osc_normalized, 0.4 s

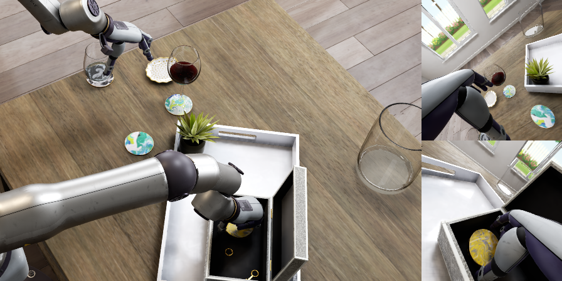R 620 -399 40, 1 0 -100, 93 -37 1, 61, tips 17 -5 136, 28 107 138, 6 36 99, -11 31 88. L 656 76 262, 0 0 -100, -98 21 0, 106, tips 16 12 136, 28 -115 137, 5 -116 138, -18 -116 134. Camera -165 -805 1557, 49 34 -80, 67 -73 10

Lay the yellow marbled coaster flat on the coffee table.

[0.000, 0.000, -0.028, 0.000, 0.000, 0.000, -0.15, 0.000, 0.000, 0.000, 0.000, 0.000, 0.000, 0.000, 0.000, 0.000, 0.000, 0.000, 0.000, 0.000, 0.000, 0.000, 0.000, 0.000, 0.000, -1.00, 0.000, 0.000, 0.000, 0.000, 0.000, 0.000, 0.000, 0.000, 0.000, 0.000, 0.000, 0.000]
